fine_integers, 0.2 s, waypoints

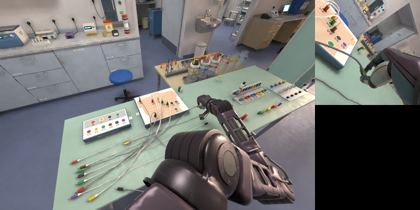R 137 -586 974, 7 -36 -93, 77 -58 28, 2, tips 13 29 104, 13 49 105, 6 38 53, -9 36 48, -19 35 43. Base. Head -56 48. Camera 92 -69 1481, 37 -56 -74, -83 -55 0
13707,-58628,97356,25071,11971,-1308,155,1254,2929,10371,1333,4890,10466,567,3799,5347,-856,3595,4764,-1863,3492,4271,0,0,0,-9856,8304

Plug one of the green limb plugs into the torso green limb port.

16078,-58824,98390,25727,11524,779,0,1344,3761,10121,1430,4089,10190,563,3744,5378,-862,3605,4756,-1813,3499,4336,-8,9,2,-9850,8305
